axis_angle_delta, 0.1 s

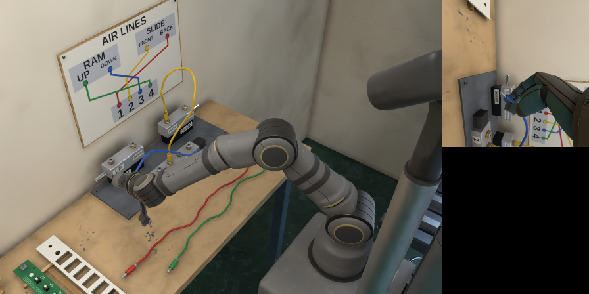R 607 186 978, 34 -58 -74, 92 37 13, 8, tips 13 27 104, 16 48 106, 3 48 104. Base. Camera -116 695 1900, 46 -57 -68, -78 -62 0

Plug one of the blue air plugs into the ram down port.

position: 3.0 -2.7 1.7; rotation: -0.87 -0.33 0.36 18.0; gripper: 0.0; thumb: 0.2 1.9 -0.8; index: 0.0 -1.4 -0.6; middle: 0.0 -0.5 -0.3
base: 0.0 0.0 0.0
